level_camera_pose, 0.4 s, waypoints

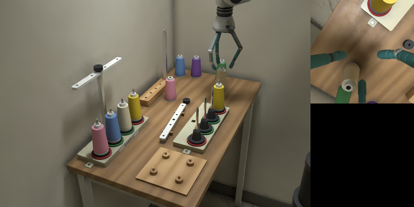R 247 557 1269, 0 100 -1, -93 0 36, 61, tips 0 -37 199, 32 18 200, -32 18 199. Base. Camera 714, -2 50 87, 100 4 0
R562639567500600499407500536061t500500500i500500500m500500500 B500500500

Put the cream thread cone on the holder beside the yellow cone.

R567646589500600500405500530061t500501501
